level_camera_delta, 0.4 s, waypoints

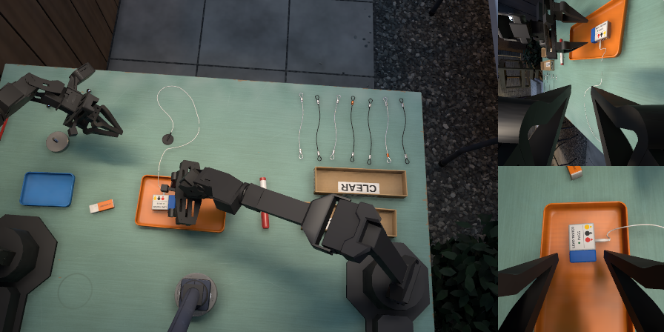R -176 1035 224, -48 88 -2, 2 3 100, 56. L -301 928 368, 76 60 -25, -61 79 5, 24. Camera 1086, 1 96 29, 100 -1 0

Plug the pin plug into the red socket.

R515449500501500501500 L500500500500500500499
